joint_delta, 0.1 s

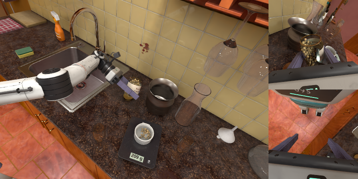R joints 132 4 -85 88 -48 97 -91, 300 54 304, 0 0 -100, 0 100 0, 128. L joints 97 17 111 72 135 95 -81, 598 545 119, 83 -33 -44, -7 -86 51, 70. Torso joints 369. Camera 565 48 677, 3 69 -73, 99 9 12

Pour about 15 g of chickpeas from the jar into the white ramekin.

R500501500501500500501500 L486529488511532486433496
